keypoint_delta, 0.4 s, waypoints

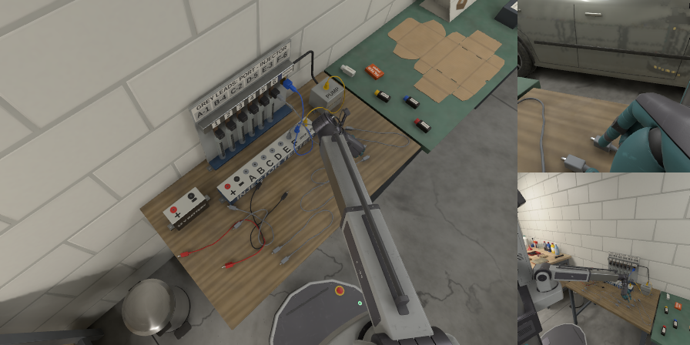R 392 1116 639, 46 82 35, 61 0 -79, 12, tips 15 26 122, 15 69 123, 6 36 87, -8 32 78, -18 32 70. Base. Camera 1949, -2 90 43, 100 2 0

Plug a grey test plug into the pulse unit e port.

R500506500497500504502500497t500500500i500500500m500500500r500500499l500500501 B500500500
